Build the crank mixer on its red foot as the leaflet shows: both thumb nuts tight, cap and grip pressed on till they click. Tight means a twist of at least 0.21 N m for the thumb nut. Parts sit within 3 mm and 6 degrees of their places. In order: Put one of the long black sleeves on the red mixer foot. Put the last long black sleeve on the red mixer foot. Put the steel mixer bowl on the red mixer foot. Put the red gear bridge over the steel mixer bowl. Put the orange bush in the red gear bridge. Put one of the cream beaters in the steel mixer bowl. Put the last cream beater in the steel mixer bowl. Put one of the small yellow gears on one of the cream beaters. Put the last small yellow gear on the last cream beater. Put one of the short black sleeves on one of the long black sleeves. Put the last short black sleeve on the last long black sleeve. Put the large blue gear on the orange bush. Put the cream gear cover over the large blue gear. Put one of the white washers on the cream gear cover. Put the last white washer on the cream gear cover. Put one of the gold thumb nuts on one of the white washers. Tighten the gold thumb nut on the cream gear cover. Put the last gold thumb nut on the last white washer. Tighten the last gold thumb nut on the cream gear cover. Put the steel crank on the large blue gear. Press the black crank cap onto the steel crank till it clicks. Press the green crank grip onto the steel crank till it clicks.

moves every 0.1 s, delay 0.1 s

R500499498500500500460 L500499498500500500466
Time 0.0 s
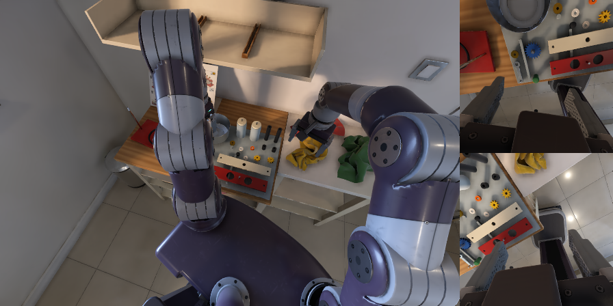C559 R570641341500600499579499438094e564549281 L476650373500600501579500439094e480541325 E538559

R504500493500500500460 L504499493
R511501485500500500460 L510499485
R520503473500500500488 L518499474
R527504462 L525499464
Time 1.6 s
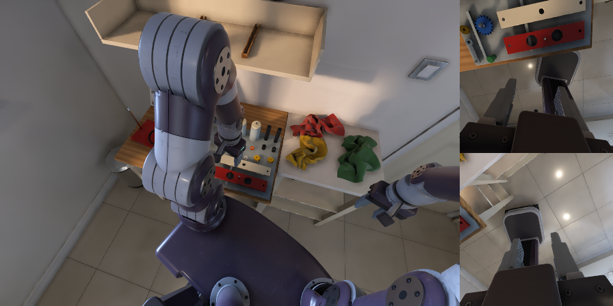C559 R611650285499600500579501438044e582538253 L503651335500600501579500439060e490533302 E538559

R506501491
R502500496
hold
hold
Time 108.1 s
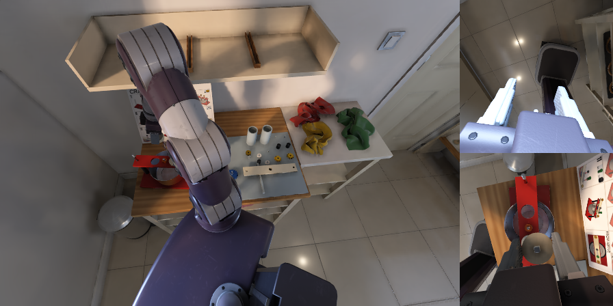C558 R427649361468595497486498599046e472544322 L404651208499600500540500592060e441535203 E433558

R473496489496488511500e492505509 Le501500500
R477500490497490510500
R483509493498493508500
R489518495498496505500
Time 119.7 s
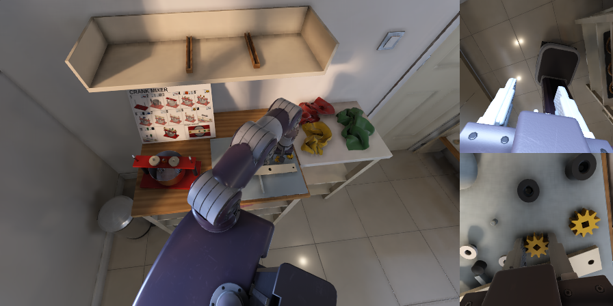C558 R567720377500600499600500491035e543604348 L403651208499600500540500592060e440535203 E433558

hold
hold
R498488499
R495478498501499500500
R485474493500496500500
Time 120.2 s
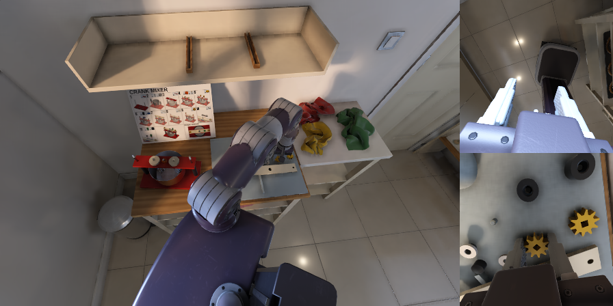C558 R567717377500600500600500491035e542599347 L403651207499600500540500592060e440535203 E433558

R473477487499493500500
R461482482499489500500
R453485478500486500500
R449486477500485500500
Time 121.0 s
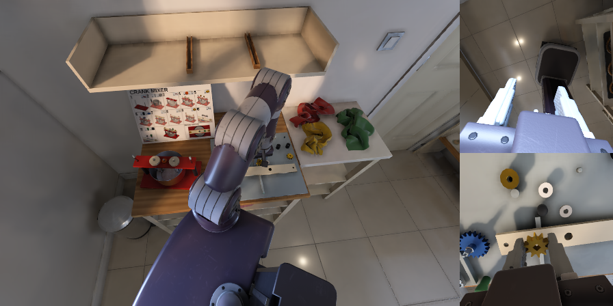C558 R533703361501600500597499525035e524576348 L403652208499600500540500592060e440536203 E433558

R449487476499485501500
R449487475499485500500
R449487476499486500500e460486503 Le501500500
R449486477499485501500
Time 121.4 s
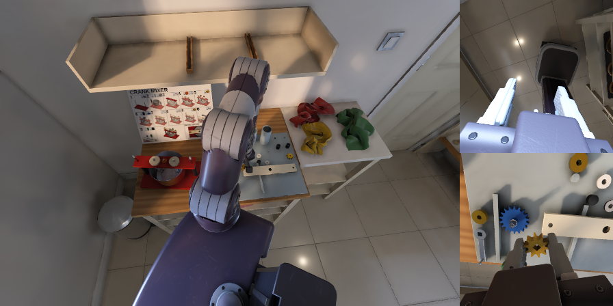C558 R512697352501600500589499545035e508569349 L404652208499600500540500592060e441536203 E433558

R449487478500485501500
R448487479500485501500
R446486481499484501500
R445486484499484501500
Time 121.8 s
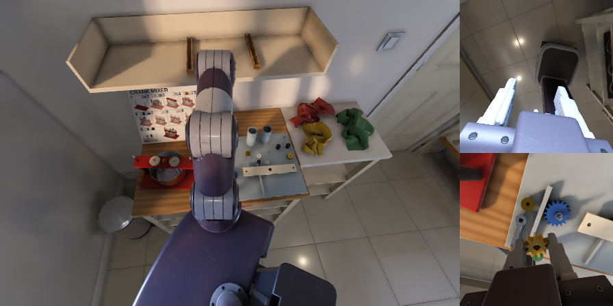C558 R490692343501600500577499564035e485564346 L404652208499600500540500592060e441536203 E433558

R447486487500484502500
R447486490499484502500
R447486494499484501500
R449487501499485501500
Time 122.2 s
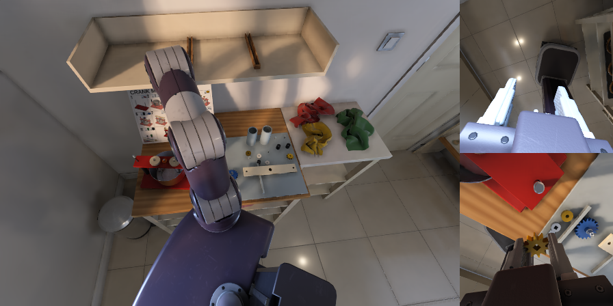C558 R467686338501600500560499580035e466558335 L404652208499600500540500592060e441536203 E433558

R452487508500486501500
R457487521500487500500
R463488532500489500500
R472492534500491501500
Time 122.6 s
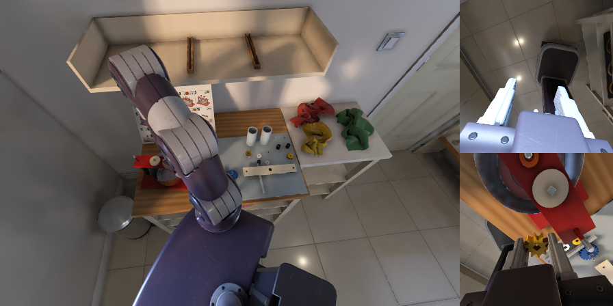C558 R448681344502600500543500590035e459556331 L404652208499600500540500592060e441536203 E433558

R480495531501493501500
R488498521501496500500
R494502511
R498503504
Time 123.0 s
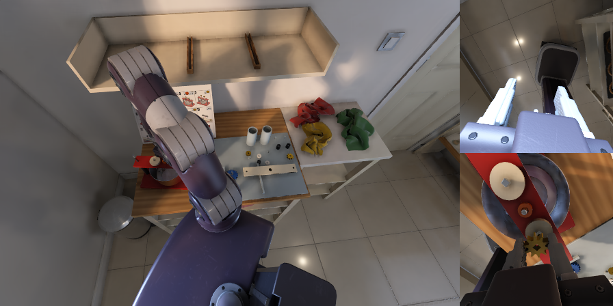C558 R441680355501600499536500593035e457559333 L404652208499600500540500592060e441536203 E433558

hold
hold
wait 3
R502499499
hold
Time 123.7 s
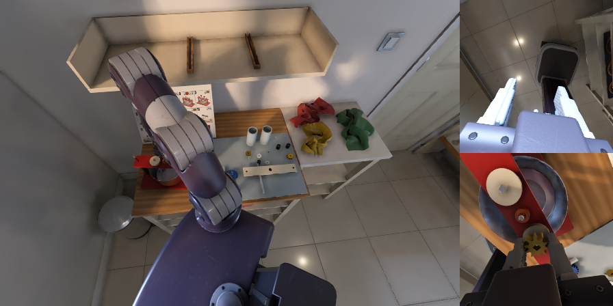C558 R440681356501600500536500593035e457559334 L404652208500600500540500592060e441536203 E433558

hold
hold
R501501499
R501503499500499500500
R501505499
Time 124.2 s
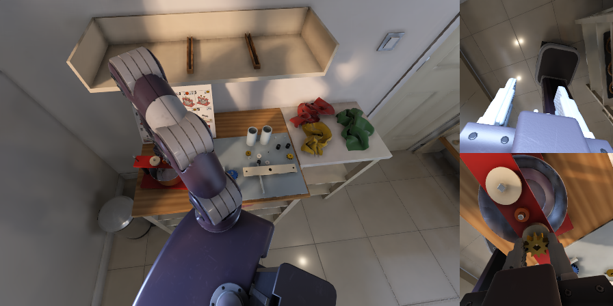C558 R441681356501600500536500593035e457560334 L404652208500600500540500592060e441536203 E433558

R501505499
R501504499
R501504499
R500504499
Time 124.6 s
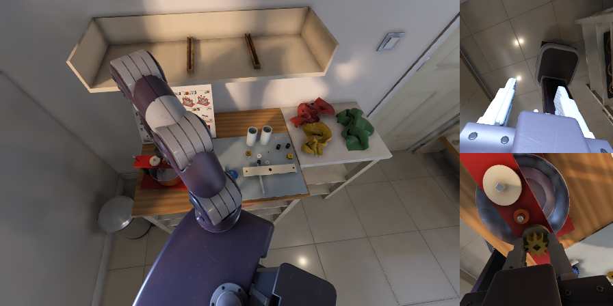C558 R441683356501600500535500594035e456562335 L404652208500600500540500592060e441536203 E433558

R500504499
R501502499500500501500
hold
R501501500
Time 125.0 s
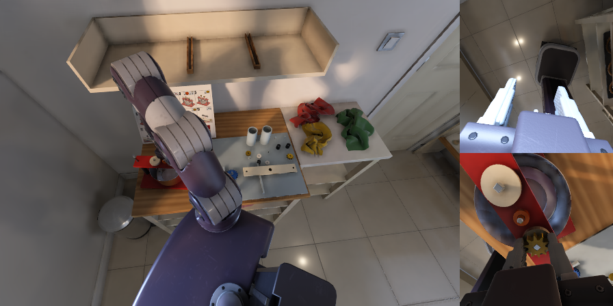C558 R441685356500600500535500594035e456562336 L404652208499600500540500592060e441536203 E433558

hold
R501499500
hold
hold
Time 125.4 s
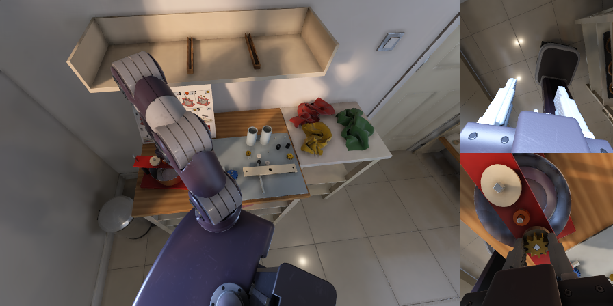C558 R441685356501600500535500594035e456562336 L404652208500600500540500592060e441536203 E433558

hold
R500499499
R500499499500500500514
hold
hold
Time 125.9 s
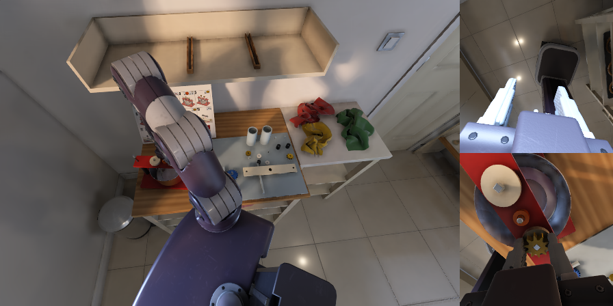C558 R440685356501600500535500594049e456562336 L404652208500600500540500592060e441536203 E433558

hold
R502495499
R503486499
R509483498500502500500
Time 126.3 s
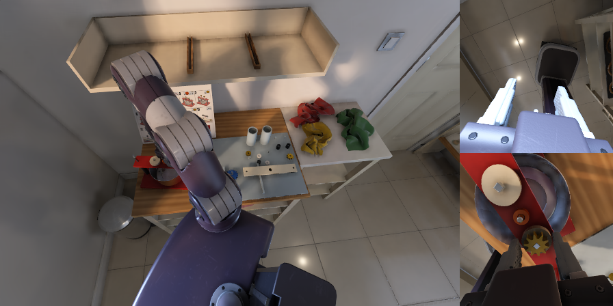C558 R441682356500600500535500594049e457560335 L404652208500600500540500592060e441536203 E433558

R519486497500503500500
R532495496500505500500
R544503495500507500500
R551508494500508499500
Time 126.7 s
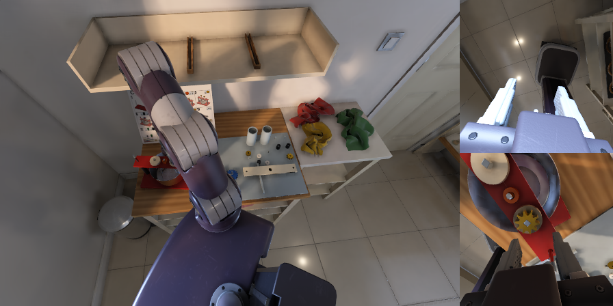C558 R453680355500600500542500591049e465556336 L404652208500600500540500592060e441536203 E433558

R553510494500508499500
R554511494500508500500
R554510496500508500500
R555510499500509499500
